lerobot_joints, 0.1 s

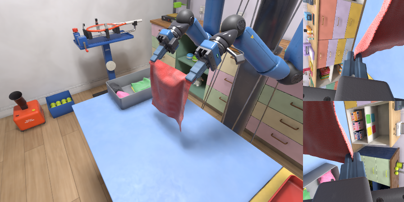R joints -12 -14 141 -4 -74 -82, 477 -144 313, 80 10 -59, 59 1 81, 2. L joints -35 -6 136 -30 -84 -61, 478 70 322, 81 4 -59, -58 -5 -81, 2. Torso joints 777. Base. Camera 850 402 607, -42 -66 -62, -83 56 -3
{"right_j1.pos": -12.4, "right_j2.pos": -13.9, "right_j3.pos": 141.4, "right_j4.pos": -4.3, "right_j5.pos": -73.5, "right_j6.pos": -82.4, "right_grip.pos": 2, "left_j1.pos": -35.3, "left_j2.pos": -5.7, "left_j3.pos": 136.0, "left_j4.pos": -30.2, "left_j5.pos": -83.8, "left_j6.pos": -60.8, "left_grip.pos": 2, "t1.pos": 776.7, "forward.pos": 0.0, "left.pos": 0.0, "turn_left.pos": 0.0}

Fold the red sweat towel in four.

{"right_j1.pos": -12.4, "right_j2.pos": -13.9, "right_j3.pos": 142.7, "right_j4.pos": -5.3, "right_j5.pos": -75.4, "right_j6.pos": -84.8, "right_grip.pos": 0, "left_j1.pos": -35.8, "left_j2.pos": -7.2, "left_j3.pos": 136.4, "left_j4.pos": -30.0, "left_j5.pos": -82.9, "left_j6.pos": -60.9, "left_grip.pos": 0, "t1.pos": 776.7, "forward.pos": 0.0, "left.pos": 0.0, "turn_left.pos": 0.0}
